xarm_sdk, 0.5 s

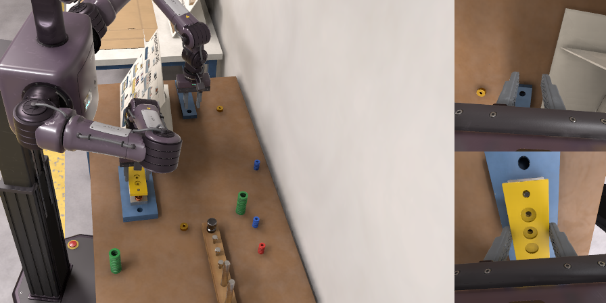R 256 10 87, -5 2 -100, -96 -28 4, 54. L 394 319 152, 0 0 -100, -96 -28 0, 32. Base. Camera 526 -1164 1401, 1 71 -70, 99 8 8
right.set_servo_cartesian([256.5, 9.7, 86.8, 177.6, 1.9, -73.7])
right.set_gripper_position(417)
left.set_servo_cartesian([394.1, 318.7, 151.5, -180.0, -0.3, -73.8])
left.set_gripper_position(251)
base.move(0.0, 0.0, 0.0)

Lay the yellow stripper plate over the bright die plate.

right.set_servo_cartesian([258.5, 8.6, 75.3, 177.9, 1.7, -73.7])
right.set_gripper_position(339)
left.set_servo_cartesian([394.3, 318.8, 151.4, -180.0, -0.3, -73.8])
base.move(0.0, -0.1, 0.0)
